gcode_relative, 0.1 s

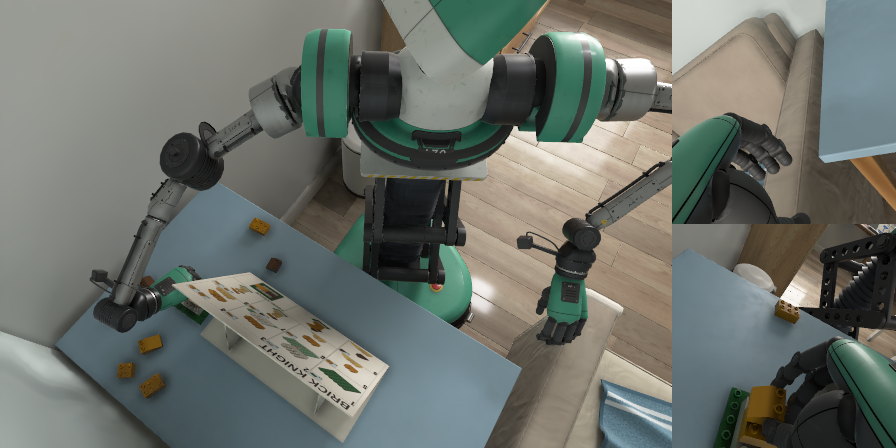R 308 -546 791, -16 -2 -99, -77 63 11, 11, tips 17 32 124, 25 72 127, 5 44 116, -10 43 56, -22 42 51. L 353 269 814, 16 -3 -99, -98 9 -17, 46, tips 15 -17 124, 21 -77 125, 4 -78 125, -12 -78 122, -27 -80 109. Base. Camera 630 -123 1782, -46 -7 -89, -7 100 -4

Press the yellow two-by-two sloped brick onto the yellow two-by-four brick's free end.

T1 G91 G1 X0.0 Y0.3 Z-1.4 A0.0 B0.0 C0.0 S0.5
T1 M100 (thumb) 0.3 -2.8 1.1
T1 M100 (middle) -0.2 1.4 0.7
T2 G91 G1 X0.0 Y0.0 Z0.0 A0.0 B0.0 C0.0 S45.8
